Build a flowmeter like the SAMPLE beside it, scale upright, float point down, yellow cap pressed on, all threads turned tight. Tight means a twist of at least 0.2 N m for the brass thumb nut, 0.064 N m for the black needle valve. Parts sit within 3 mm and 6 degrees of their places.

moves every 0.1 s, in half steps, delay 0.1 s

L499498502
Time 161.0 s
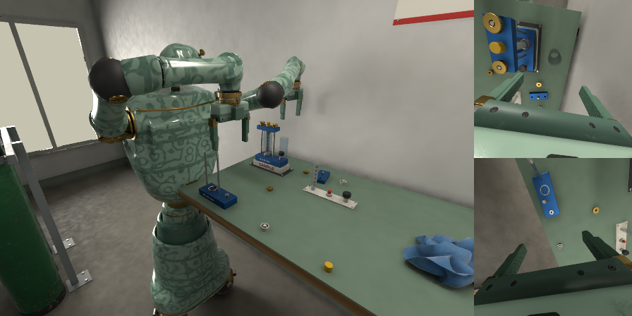C523 R495558414501600500576499565110e432507379 L564557513500600500576500565110e530524453

L489492509500494500500
R499498502 L471480522500484500500
L450464534500472500500
L434452547500460500500
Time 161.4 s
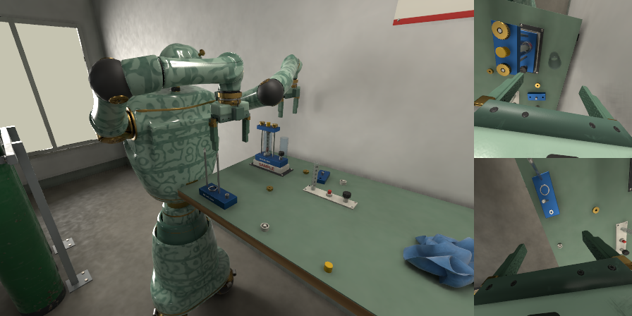C523 R495558414501600500576499565110e432507379 L560554516500600500570500571110e530522454

L424446555500454500500
L423444557500452500500
L433452549501460503500
L448462537501474503500
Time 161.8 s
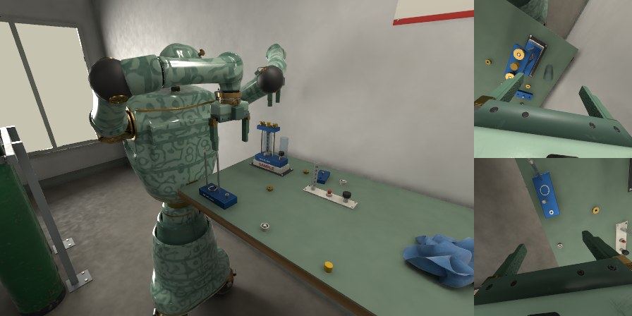C523 R495558414501600501576499565110e432507379 L544542528501600500542500591110e530512459

L467476524501486503500
L486490510
L496498502
L499500502500500500500
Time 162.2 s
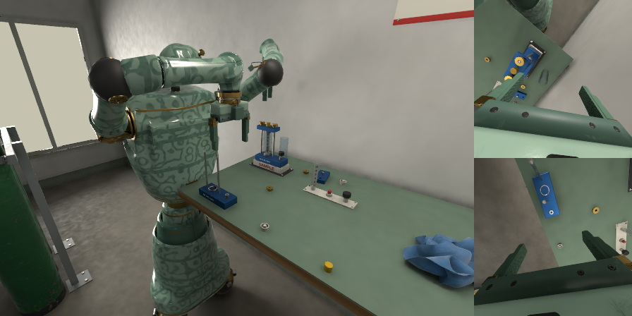C523 R495558414501600500576499565110e432507379 L538538532500600500534500594110e531506463

hold
R497494501 L499496502
R496484502e496480507 L499484502e499490502
R498470503e492464512 L496470502e498480506
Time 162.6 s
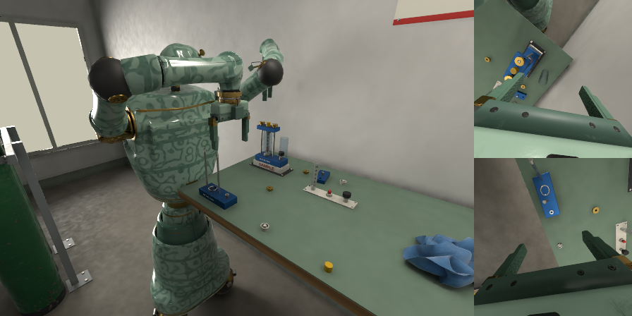C523 R495557414500600501576499565110e432507379 L538538532500600500533500594110e531506464

R498456503498500499500e493456514 L495460504498500499500e496470507
R498450503e492450516 L498450503e490462508
R500448500e490448518 L500448500e488460507
R500454500e493456514 L500456500e489464505
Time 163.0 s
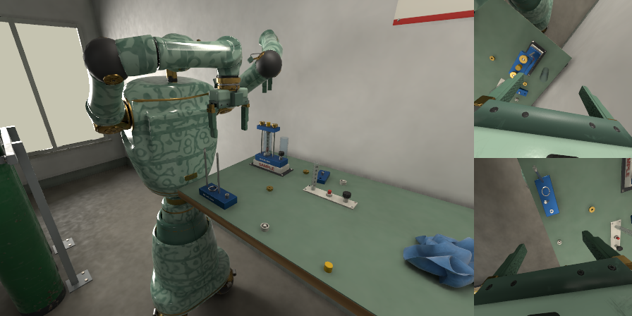C523 R494547415501600500576499565110e430497383 L538528532500600499533501594110e529499465

R500464500e493462510 L500464500e493470503
R500464500e494462508 L500464500e493470503
R500458500e493458510 L500458500e491464503
R497460501e493456510 L499458502e491464503
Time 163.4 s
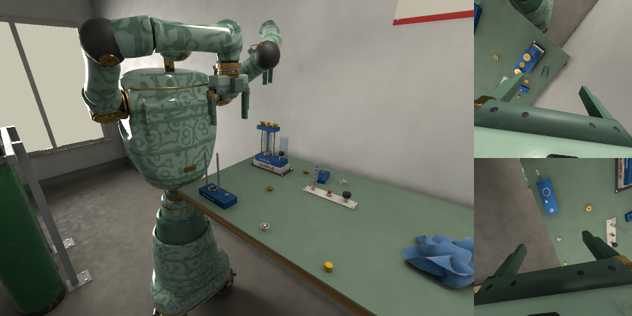C523 R495538415501600500576499565110e429487385 L538519532500600499533501594110e527492466

R499460502e495458511 L499460502e492466502
R500460500e496460509 L500460500e492468502
R501462498e496460509 L501460498e492468502
R501464498e496462509 L498462499e493468500
